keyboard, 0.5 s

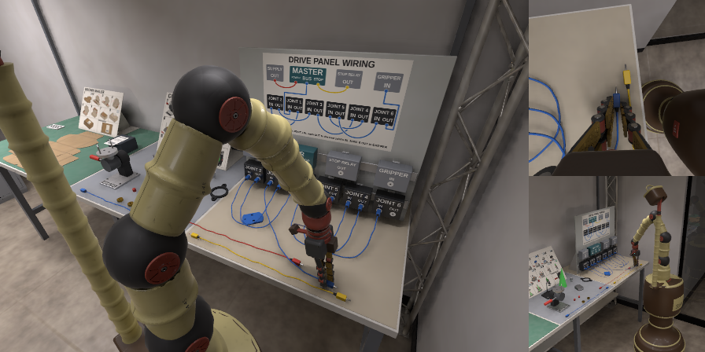R 165 711 531, 17 98 -10, -53 0 -85, 13. Base. Camera 736, -1 54 84, 100 3 0

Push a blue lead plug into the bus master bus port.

> a6 r35 w18 q3 x13
